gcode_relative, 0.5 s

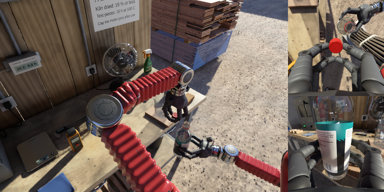R 491 164 1006, 23 97 0, 97 -23 -1, 64, tips 18 -42 146, 18 38 146, -18 39 146, -18 -41 146. L 476 236 1222, 0 0 -100, -66 -75 0, 28, tips 18 21 147, 18 -23 146, -18 -7 142, -18 5 142. Camera -101 345 1822, 77 3 -64, 5 -100 0

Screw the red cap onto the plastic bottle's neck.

T1 G91 G1 X0.0 Y0.0 Z0.0 A0.0 B0.0 C0.0 S49.5
T2 G91 G1 X-4.1 Y-43.9 Z-2.9 A-0.1 B0.1 C35.2 S13.2
